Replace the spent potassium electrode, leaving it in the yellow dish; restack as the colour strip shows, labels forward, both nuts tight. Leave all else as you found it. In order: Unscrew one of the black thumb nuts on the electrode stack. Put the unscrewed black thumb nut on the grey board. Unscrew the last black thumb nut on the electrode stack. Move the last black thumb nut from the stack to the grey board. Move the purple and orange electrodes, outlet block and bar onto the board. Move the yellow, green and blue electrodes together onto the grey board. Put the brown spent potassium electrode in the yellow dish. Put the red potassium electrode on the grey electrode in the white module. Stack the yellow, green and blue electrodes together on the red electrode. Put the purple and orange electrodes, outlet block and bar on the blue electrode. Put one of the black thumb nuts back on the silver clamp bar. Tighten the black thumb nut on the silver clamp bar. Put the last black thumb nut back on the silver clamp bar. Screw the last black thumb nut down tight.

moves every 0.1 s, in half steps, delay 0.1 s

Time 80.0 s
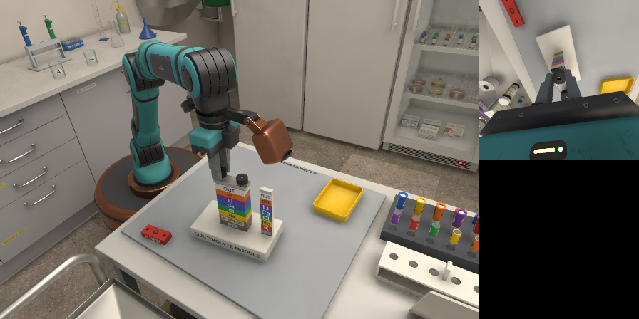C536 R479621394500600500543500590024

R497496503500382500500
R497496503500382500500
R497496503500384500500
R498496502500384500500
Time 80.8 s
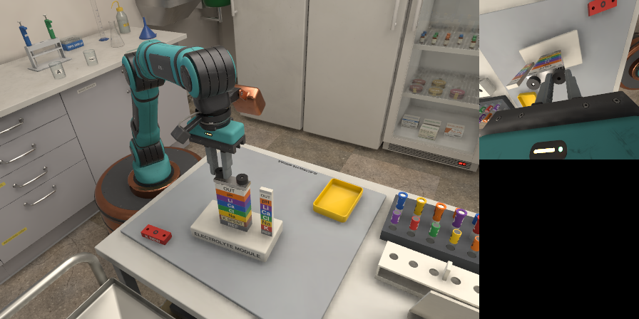C536 R479621394500600500406500533024

R498496502500390500500
R498496500500426500500
hold
hold
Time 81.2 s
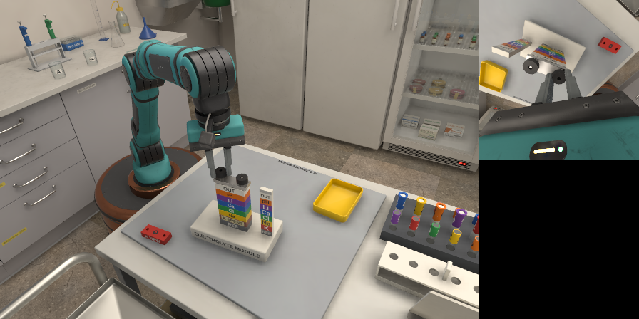C536 R479620394500600501402500482024

hold
R498496502500518500510
R498496502500540500500
R498498502500572502500
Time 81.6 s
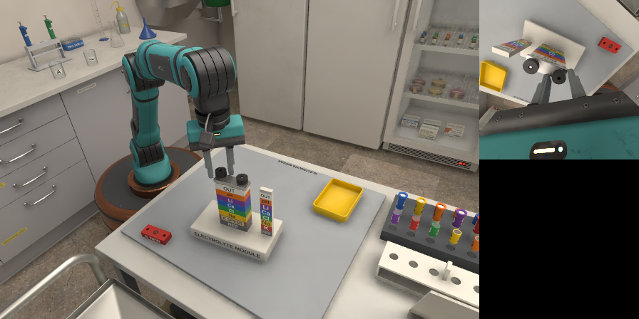C536 R479620394500600501400500492034

R500498502500598502500
R500498502498614500500
R498496502498618500500
R497496503500620500500
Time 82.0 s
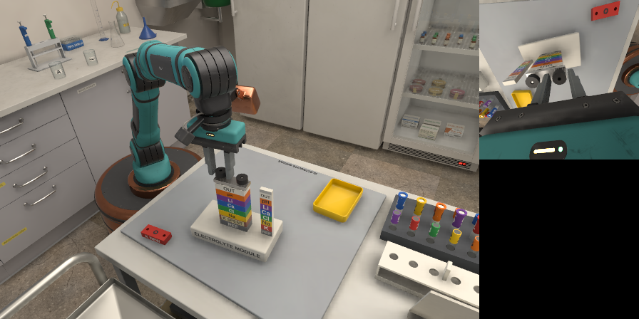C536 R479621394500600500414499550034

R498498500500620500500
R500498500500620498500
R498496502498618498500
R499496504498618500500
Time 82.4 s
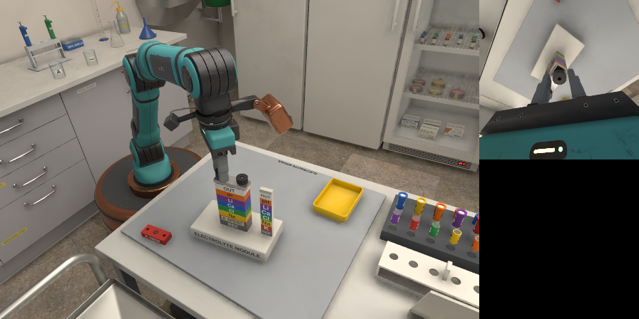C536 R479620394500600501476499597034

R498498502498618500500
R500498502500618500500
R498498502500618500500
R498498502500620500500
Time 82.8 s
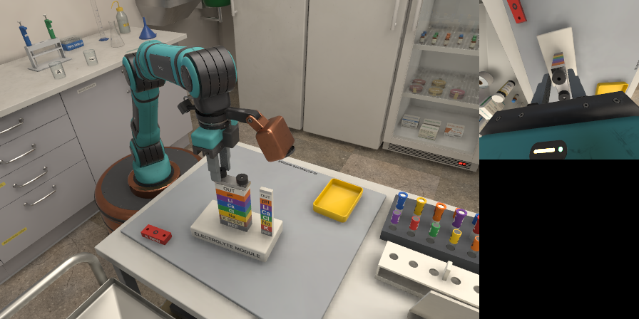C536 R479620394500600501552499585034

R498498502498620500500
R498496502498618500500
R498496502498618500500
R500498502500618500500
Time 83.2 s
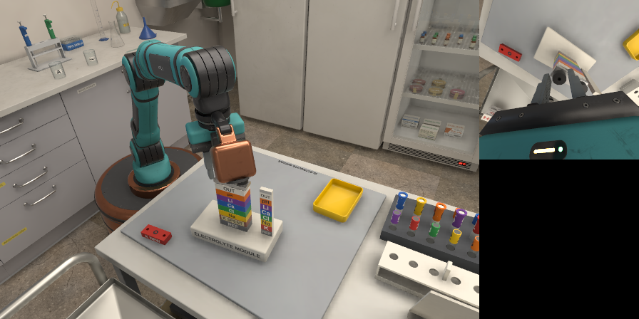C536 R479620394500600500599500512034

R500498502500618502500
R500498502500618502500
R498498502500620502500
R498496502500620500500
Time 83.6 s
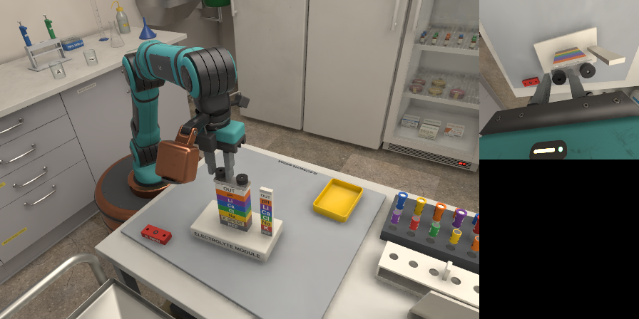C536 R479621394500600500584500446034

R498496502500618500500
R498498500500618502500
R498498500500618502500
R500498502500618502500
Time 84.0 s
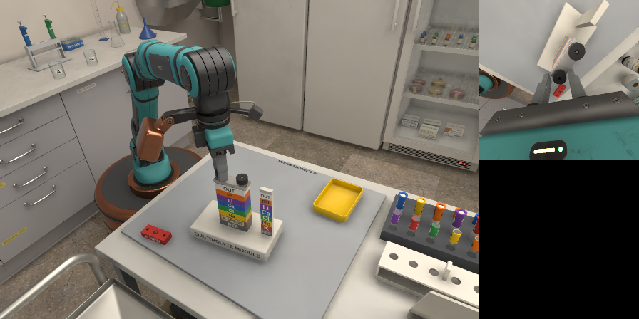C536 R479620394500600500510500401034

R500498502500612500500
R498498502500576500500
hold
hold
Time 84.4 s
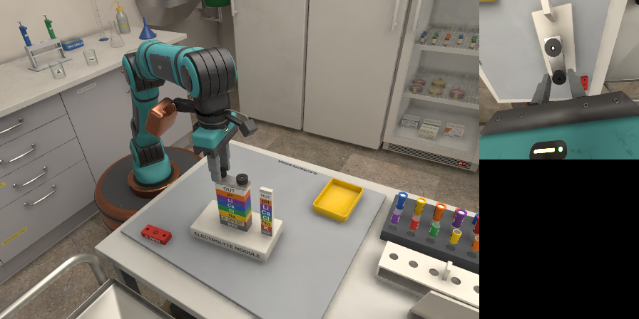C536 R479621394500600500458500409034

hold
R500496502500482500467
R500496502500460500500
R498496502500426500500
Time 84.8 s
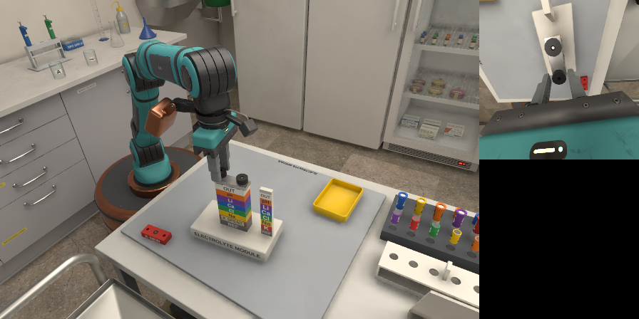C536 R479620394500600500464500407034

R498498502500398500500
R498496502500384500500
R498496502500380498500
R498496502500378498500
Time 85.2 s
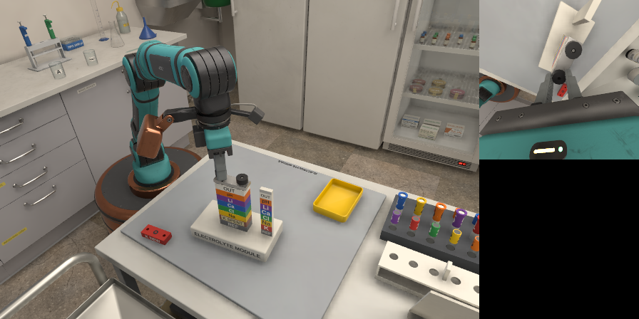C536 R479620394500600501539501408024

R498496502500378498500
R499496504500378500500
R499496504500378500500
R499496504500378498500
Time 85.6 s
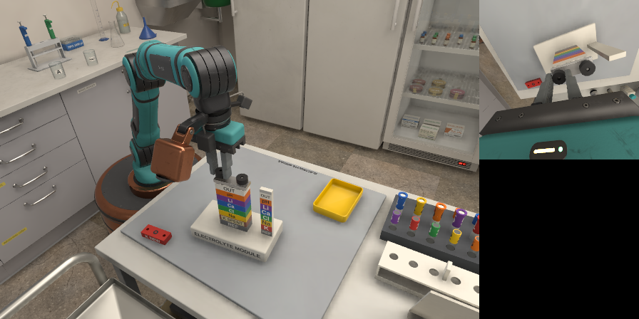C536 R479620394500600500594501466024

R499496504500378498500
R499496504500378498500
R499494504500378500500
R499494504502378500500
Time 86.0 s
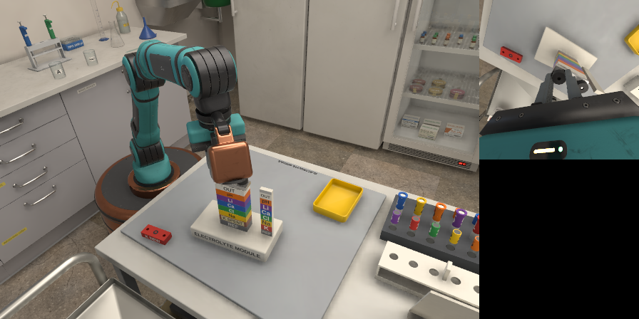C536 R479620394499600500589501545024

R499494504502378500500
R498494502502378500500
R498494502502376498500
R498494502502376500500
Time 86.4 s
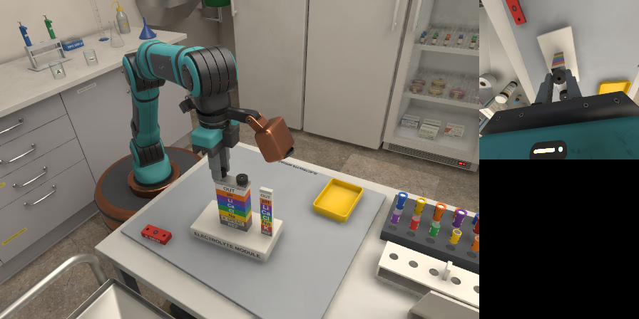C536 R479620394499600500537500593024

R498494502502378500500
R499494504502378500500
R498494502502378500500
R498494502502378500500
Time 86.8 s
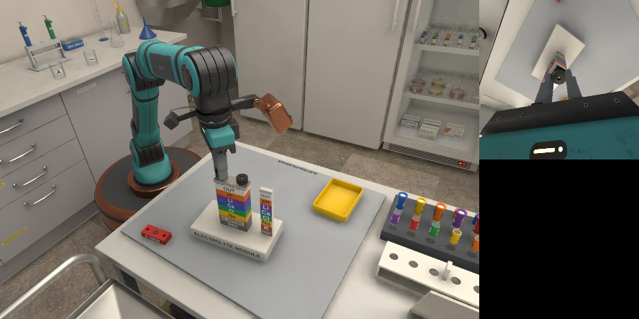C536 R479620394500600499457501590024

R498494502502386500500
R498494502502424500500
R498494502500466502500
hold
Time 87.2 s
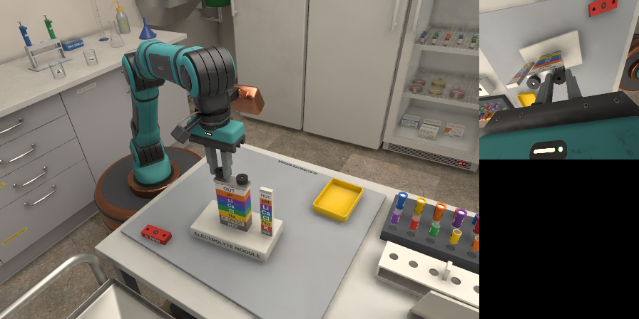C536 R479620394501600500412500548024

hold
hold
R498494502500482500500
R498494502500466500500
R498496502500460500500
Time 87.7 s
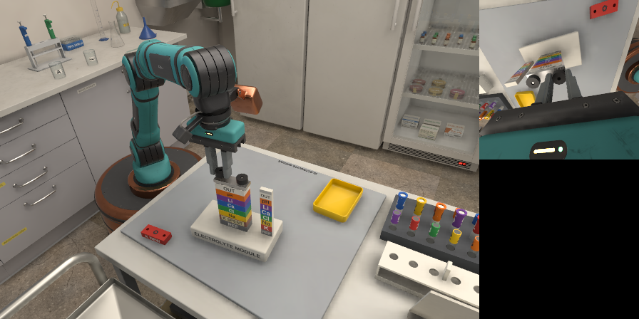C536 R479620394500600500410500544024

R498496502500464500500
R498496502500478500500
hold
hold
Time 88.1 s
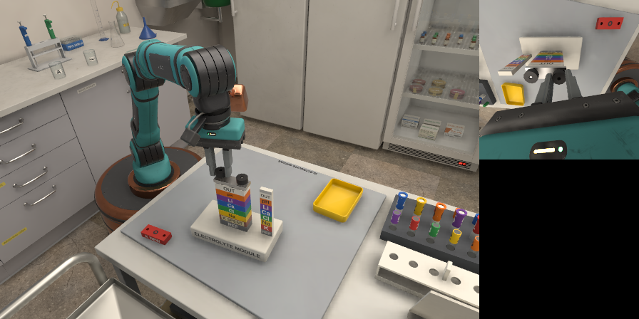C536 R479620394500600500402500522024

hold
hold
R498498502500516500510
R498498502500538500509
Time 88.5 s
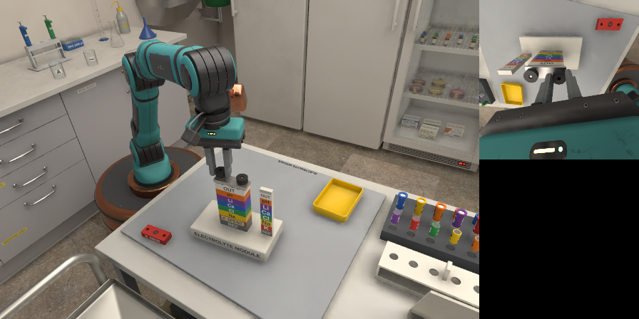C536 R479620394500600500403500524028

R498498502500566500500
R500500502500580500500
R500498502500560500500
R498498502500528500500
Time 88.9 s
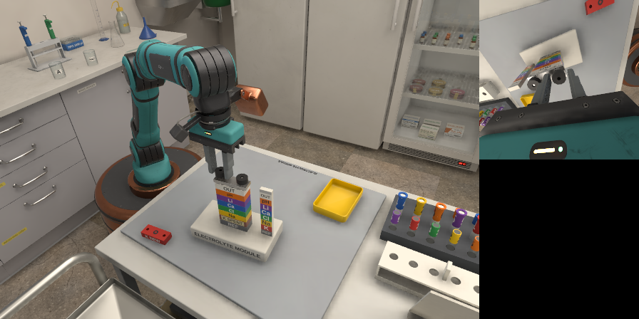C536 R479620394500600500422500563033

hold
hold
hold
R500496502500482500467
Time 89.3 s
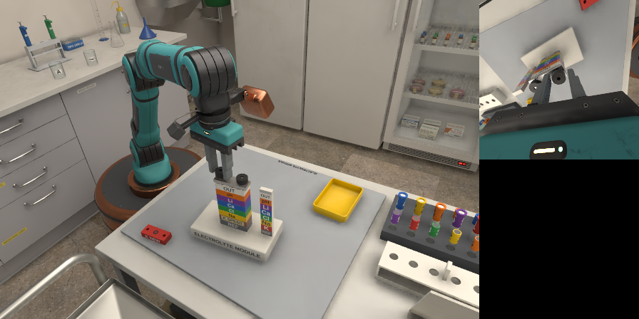C536 R479620394500600500424500565033

R500496502500464500500
R500494502500440500500
R498494502500430500500
R498494500500448500500
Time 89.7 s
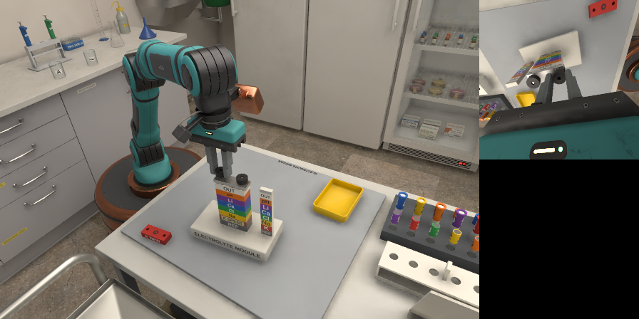C536 R479620394500600500409500542025

hold
R498498502
R498498502500500500500
hold
